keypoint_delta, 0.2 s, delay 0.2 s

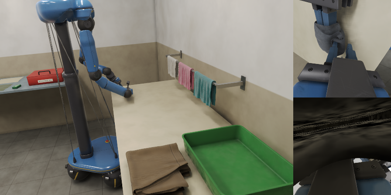R -227 657 1909, -9 22 97, -100 1 -10, 7. L -282 651 1921, 50 87 5, -86 50 -9, 26. Base. Camera 702, -3 36 93, 100 7 0

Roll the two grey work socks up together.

R498500500494501499505501500 L494516497496502501503497502 B500500500
